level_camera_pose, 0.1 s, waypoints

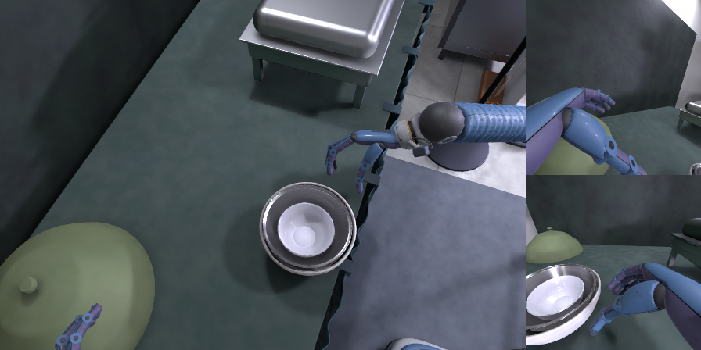R 152 786 399, -47 72 -51, -79 -8 61, 66, tips 15 1 143, 23 81 143, 6 81 142, -10 82 138. L -231 594 40, 27 50 82, 83 31 -46, 116, tips 15 27 139, 23 -111 142, 6 -111 142, -11 -111 137. Camera 1702, -5 88 47, 100 6 0
R538697350453572449421492561066t500500500i500500500m500500500r500500500 L442649260527550582583531454116t500500500i500500500m500500500r500500500

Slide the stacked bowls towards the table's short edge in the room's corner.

R536705347451569446425499566066t500499500 L442648260527550582583531454116
